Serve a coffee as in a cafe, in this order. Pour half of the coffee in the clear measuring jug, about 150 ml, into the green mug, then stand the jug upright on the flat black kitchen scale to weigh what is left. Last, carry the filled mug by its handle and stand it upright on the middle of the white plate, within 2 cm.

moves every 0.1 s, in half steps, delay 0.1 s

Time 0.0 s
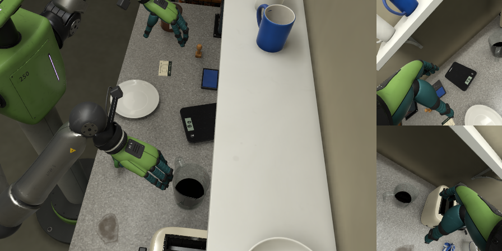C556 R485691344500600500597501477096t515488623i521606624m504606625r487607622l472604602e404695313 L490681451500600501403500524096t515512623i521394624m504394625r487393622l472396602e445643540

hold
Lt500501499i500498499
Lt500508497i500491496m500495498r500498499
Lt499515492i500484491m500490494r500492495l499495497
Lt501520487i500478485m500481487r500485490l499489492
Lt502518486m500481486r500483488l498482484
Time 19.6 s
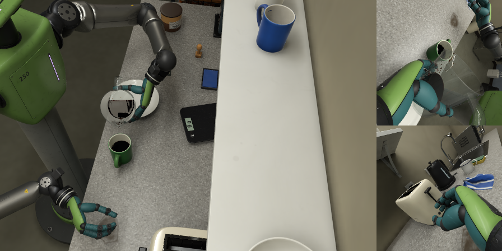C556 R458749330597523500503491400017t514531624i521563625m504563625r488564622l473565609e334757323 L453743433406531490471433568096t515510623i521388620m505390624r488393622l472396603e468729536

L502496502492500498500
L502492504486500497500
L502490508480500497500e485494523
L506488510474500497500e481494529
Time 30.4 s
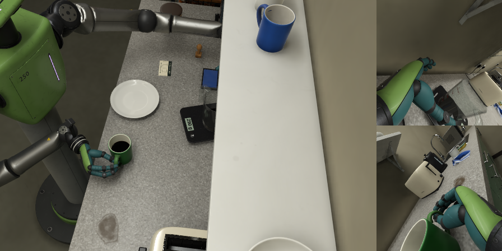C556 R451766383599511491491500400003t514537623i522553625m504557625r487552622l472552609e337784371 L559742472467523409406499534096t515528614i521379614m504378616r488378612l472383593e469734533

hold
hold
hold
hold
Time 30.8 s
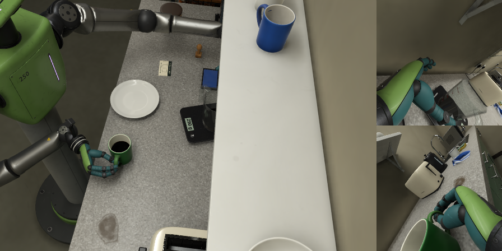C556 R451766383599511491491500400004t513536624i519553625m505556625r487551622l472552609e337784371 L559742472467523409406499534096t515528614i521379614m504378616r488378612l472383593e469734532

hold
hold
R502498500502500500500
R504494498504500500500
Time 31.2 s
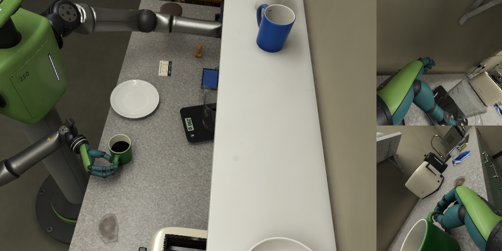C556 R452766383599511491491500400004t513536624i519553625m505556625r487551622l472552609e337784371 L559742472467523409406499534096t515528614i521379614m504378616r488378612l472383593e469734532

R508488496506500502500
R512480495510500501500
R516474493512500501500
R520470491514500503500t508528488i501487494r502492496
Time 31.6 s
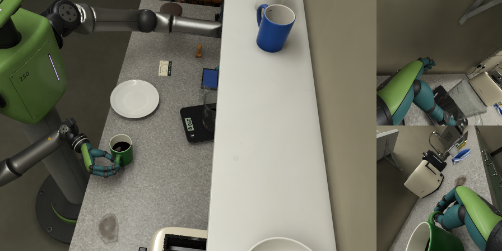C556 R454763382599512491491505401004t511536624i519552624m505557625r487553623l472552609e339784372 L559742472467523409406499534096t515528614i521379614m504378616r488378612l472383593e469734533

R518472491514500503500
R514478493512500501500t511529488i501490496r502489495
R510484495508500502500
R506488498506500500500t512530487i501491496
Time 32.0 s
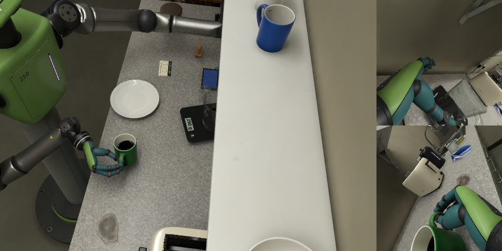C556 R457758381599515492490513401004t510535624i520550624m505557625r487555623l472552609e344785376 L559742472467523409406499534096t515528614i521379614m504378616r488378612l472383593e469734533

R502494500504500500500
hold
Rt512530487i499492496m500490495
hold
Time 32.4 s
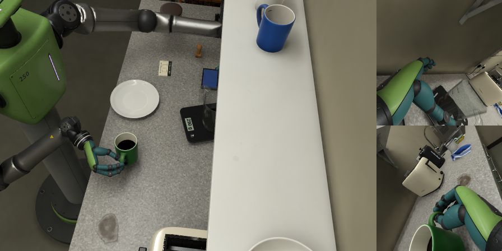C556 R458757380598516493490514401004t511535624i522550624m505557625r487555623l472552609e346786376 L559742472467523409406499534096t515528614i521379614m504378616r488378612l472383593e469734533

hold
R502498504504496500500
R508498508504492500500
R515496513504486500500e511498481
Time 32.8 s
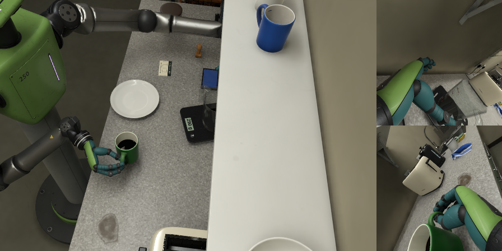C556 R458757381599516495492514401004t512535624i521551624m505557625r487554623l472552609e346786376 L559742472467523409406499534096t515528614i521379614m504378616r488378612l472383593e469734532

R523496519504480502500
R529496525506474502500t512530487i499492497
R536494530508468502500
R540494534508464504500
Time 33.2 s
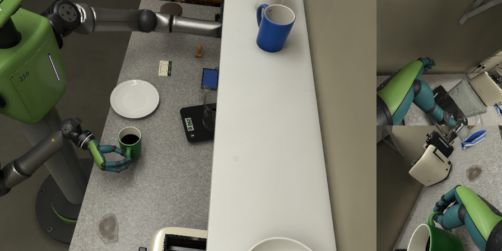C556 R464757386598517511509517402004t512535624i521551624m505557625r487554623l472552609e349785372 L559742472467523409406499534096t515528614i521379614m504378616r488378612l472383593e469734532

R540494536506464504500e534492456
R534494540506464502500e534490456
R530496545506464502500t513530487r502490495e532490462
R523496553504466502500e531492470
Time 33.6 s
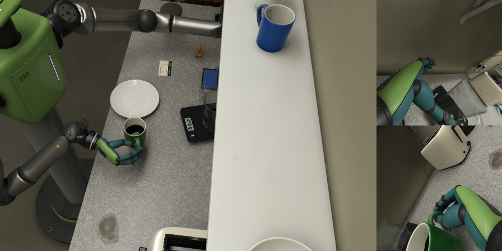C556 R472756396591517538534521408004t513535624i522551625m505557625r487553622l472552609e355784363 L559742472467523409406499534096t515528614i521379614m504378616r488378612l472383593e469734533

R515496559504468502500e531492478
R509498566502470502500e529494484
R506500570502470502500r501492496e529494488
R504498572502470502500e532494492
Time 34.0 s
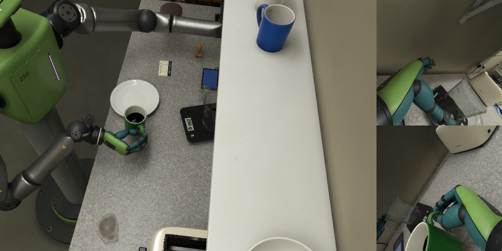C556 R475756411579518558554522419004t514535624i522551625m505557625r488553622l472552609e362782359 L559742472467523409406499534096t515528614i521379614m504378616r488378612l472383593e469734532

R504496572502470502500e534494494
R504498572502472502500e538492494
R504498572502472500500
R504498572500470500500
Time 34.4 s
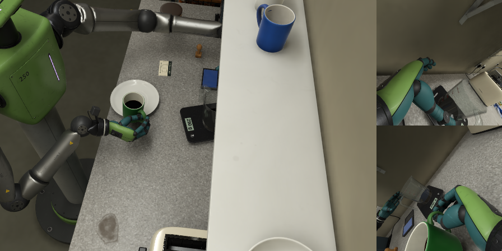C556 R475755427565518574571522433004t514535624i522551625m505557625r487553622l472552609e369781358 L559742472467523409406499534096t515528614i521379614m504378616r488378612l472383593e469734532

R504498572500470502500
R503500568502474502500e548488498
R503502568502476502500
R503506562500480502500
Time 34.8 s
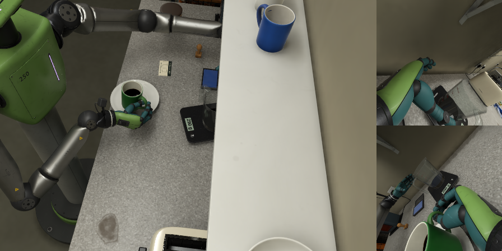C556 R475755444548517586583522449004t514535624i522551625m505557625r487552622l472552609e378779358 L559742472467523409406499534096t515528614i521379614m504378616r488378612l472383593e469734532

R503508554500484502500
R500510542502490502500
R499512528502496502500
R499510518t513530486
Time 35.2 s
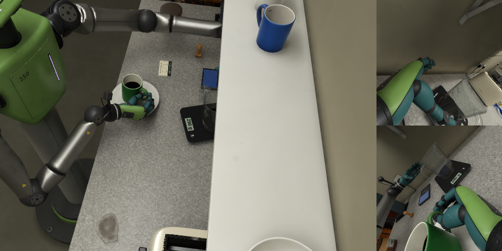C556 R475758455539517591588522458004t514535624i522551625m505557625r487552622l472552609e384778361 L559742472467523409406499534096t515528614i521379614m504378616r488378612l472383593e469734532

R501504510
R500502504
R500500502500500504500
hold
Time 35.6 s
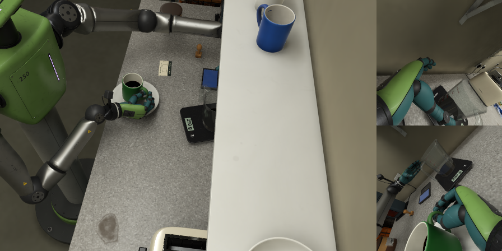C556 R475759457539518590588522458004t514535624i522551625m505557625r487552622l472552609e384779364 L559742472467523409406499534096t515528614i521379614m504378616r488378612l472383593e469734532

hold
hold
R502502498500500494500
R502506498497500488500e490502495
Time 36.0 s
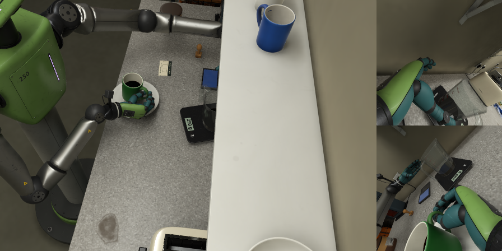C556 R475759457539518590588522458004t514535624i522551625m505557625r487552622l472552609e384779364 L559742472467523409406499534096t515528614i521379614m504378616r488378612l472383593e469734533

R502510500497498486500e486504497
R502510502497498484500e482506503
R502512500497500482500e480508505
R502510500497500484500
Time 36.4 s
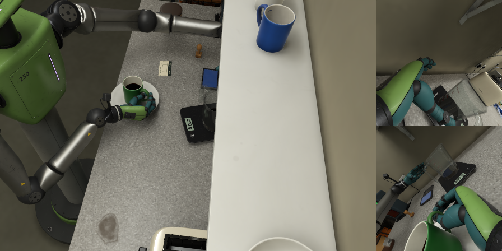C556 R476761457540516590591508458004t514535624i522552625m505556625r487552621l472552609e381780364 L559742473467523409406499534096t515528614i521379614m504378616r488378612l472383593e469734532

R502508500497500488500
R500506500500500494500
R500506500
hold
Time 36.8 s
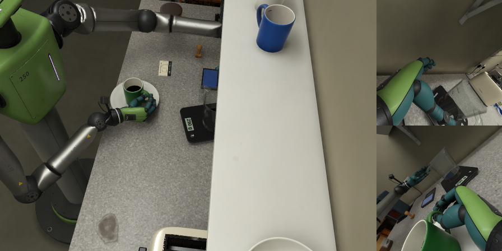C556 R476763457541514590591500458003t515536624i522552625m505556625r487551621l472552609e377781365 L559742472467523409406499534096t515528614i521379614m504378616r488378612l472383593e469734532

R500502500
R500504500500500500500
R500504500
R500498500
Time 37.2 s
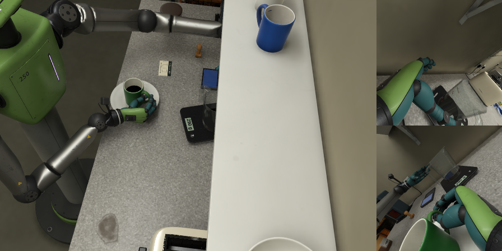C556 R476764457541514590591499458003t516537624i522553625m505556625r488550621l472552609e377782365 L559742472467523409406499534096t515528614i521379614m504378616r488378612l472383593e469734532

Rt511528487i498488495m500490495
hold
hold
hold
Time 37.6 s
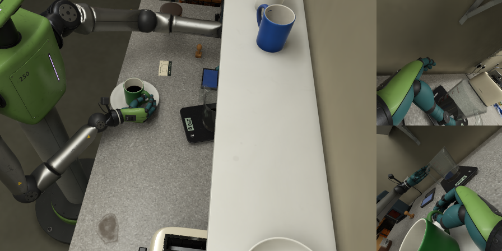C556 R476764457541514590591499458003t516536624i521553625m504556625r488550621l472552609e377782366 L559742472467523409406499534096t515528614i521379614m504378616r488378612l472383593e469734532

hold
R500500500500500500500t509525490i499490496m500491496r501495497
Rt505512496i499495498m500496498r500498499
Rt500499500i500501500m501500500r500501500
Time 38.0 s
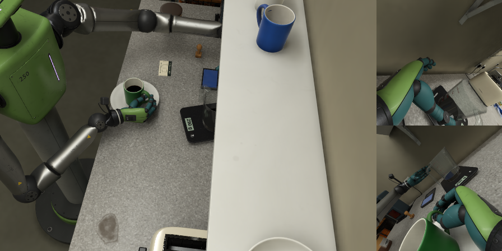C556 R476764457541513590591499458004t516536624i521553625m504556625r488550620l472552609e377782366 L559742472467523409406499534096t515528614i521379614m504378616r488378612l472383593e469734532

Rm500501500l500501500
Rt501499500i500502500m500502500r500502500l500502500
Rt501499500i500502500m500502500r500502500l500504500
Rt501497500i500503500m500503500r500503500l500504500
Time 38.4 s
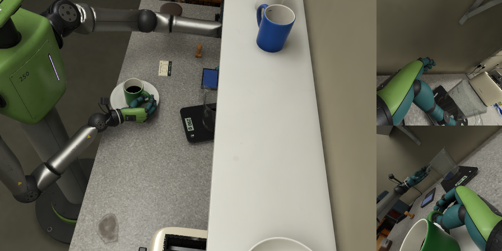C556 R476764457541513590591499458008t515534624i521555625m504558625r487552621l472553609e377782366 L559742472467523409406499534096t515528614i521379614m504378616r488378612l472383593e469734532

Ri500503500
Ri500502500m500501500
Rt500501500i500503500r500506500l500506500
Rt500501500i500503500l500506500
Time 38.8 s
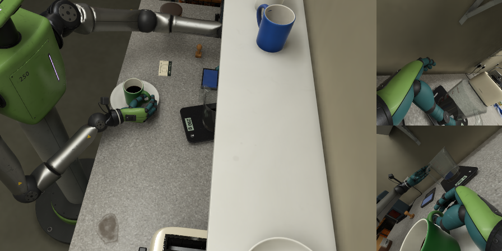C556 R476764457541514590591499458013t515531624i521558625m504560625r487555621l472556609e377782366 L559742472467523409406499534096t515528614i521379614m504378616r488378612l472383593e469734532

R500500498r500505501l500506500
R500500496
R500500494r500501501
R502500494
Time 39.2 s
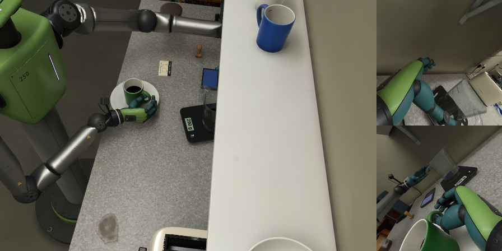C556 R476764457541514590591499458014t515532624i521561625m504560625r487561622l472563609e377782365 L559742472467523409406499534096t515528614i521379614m504378616r488378612l472383593e469734532

Rt500501500
hold
Rt500502500
hold
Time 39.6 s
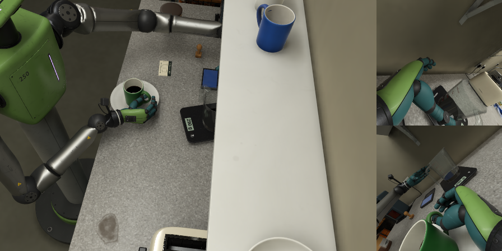C556 R476764456541514590591499458014t515531625i521561625m504560625r487561622l472563609e377781365 L559742472467523409406499534096t515528614i521379614m504378616r488378612l472383593e469734532

Rt500503500
R498500496
R496500492
R493500486
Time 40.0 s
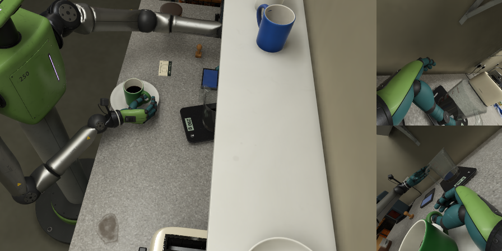C556 R476764455541514590591499458013t515532625i521561625m504560625r487561622l472563609e376781364 L559742473467523409406499534096t515528614i521379614m504378616r488378612l472383593e469734532

R489500479
R484496469t500501499
R482488463t500500499
R488474455t500499500
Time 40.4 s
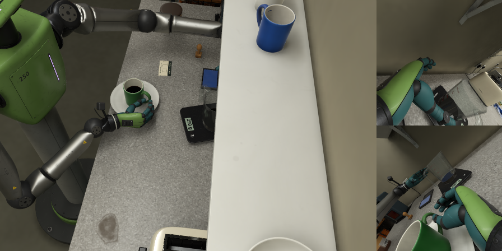C556 R473763450541514590591499458012t515534624i521561625m504560625r487561622l472563609e374781360 L559742472467523409406499534096t515528614i521379614m504378616r488378612l472383593e469734532

R493460446m500501500e509472437
R501446444
R509438447
R512446459
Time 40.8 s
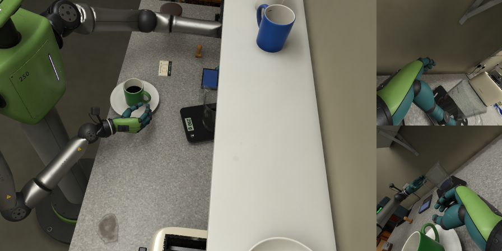C556 R472753438541514590591499458013t515533624i521561625m504561625r487561622l472563609e375776348 L559742472467523409406499534096t515528614i521379614m504378616r488378612l472383593e469734532

R509462474
R505480486
hold
hold
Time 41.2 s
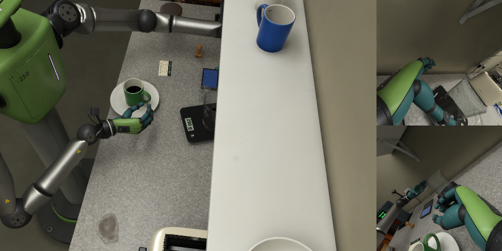C556 R474746433541514590591500458013t515533624i521561625m504561625r487561622l472563609e379770340 L559742472467523409406499534096t515528614i521379614m504378616r488378612l472383593e469734533

hold
hold
hold
hold
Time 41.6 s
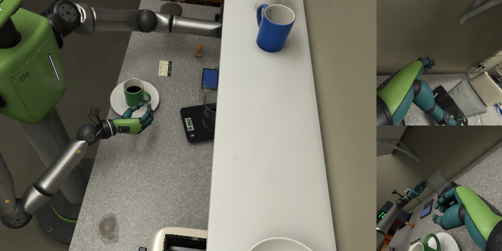C556 R474746433541514590591499458013t515533624i521561625m504561625r487561622l472563609e379770340 L559742472467523409406499534096t515528614i521379614m504378616r488378612l472383593e469734532

hold
hold
hold
hold
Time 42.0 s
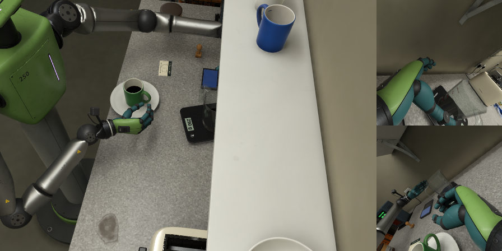C556 R474747433541514590591499458013t515533624i521561625m504561625r487561622l472563609e379770340 L559742472467523409406499534096t515528614i521379614m504378616r488378612l472383593e469734532

hold
hold
hold
hold
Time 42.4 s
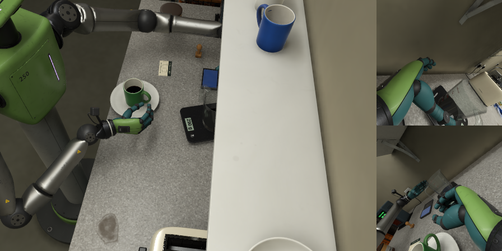C556 R474747433541514590591499458013t515533624i521561625m504561625r487561622l472563609e379770340 L559742472467523409406499534096t515528614i521379614m504378616r488378612l472383593e469734532

hold
hold
hold
hold
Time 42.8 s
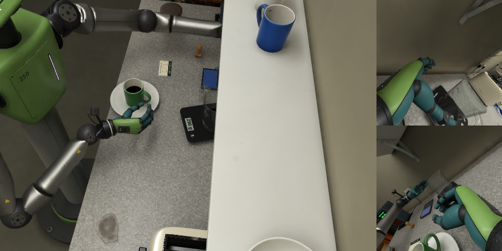C556 R474747433541514590591499458013t515533624i521561625m504561625r487561622l472563609e379770340 L559742472467523409406499534096t515528614i521379614m504378616r488378612l472383593e469734532

done
